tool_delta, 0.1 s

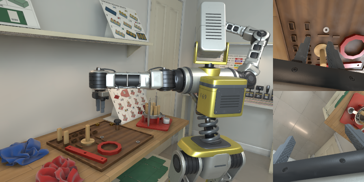R 502 4 1338, 0 100 0, -97 0 -26, 110. L -204 351 1136, 1 100 0, 69 0 -72, 36. Base. Camera 522, 1 20 98, 100 -4 0

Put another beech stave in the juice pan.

R500500500 L435501510500499493500 B500500500
